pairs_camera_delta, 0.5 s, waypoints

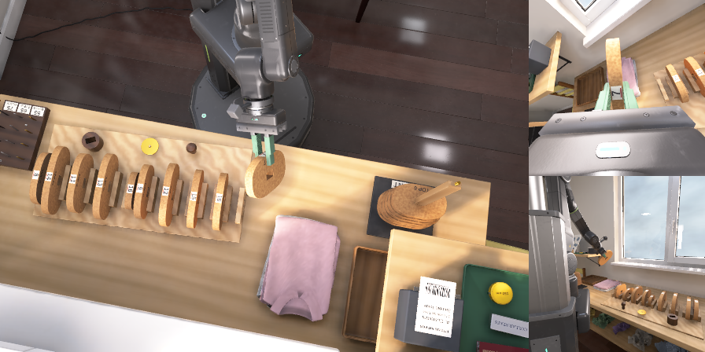R 1 -41 1136, 10 91 40, -85 -13 51, 20. Base. Camera 1478, 1 -21 -98

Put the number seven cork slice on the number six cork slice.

position x=+189 y=-22 z=-83 rotation rx=-19.7 ry=+21.3 rz=-3.5 grip=-20 | base forward=+0 left=+0 turn_left=+0.0
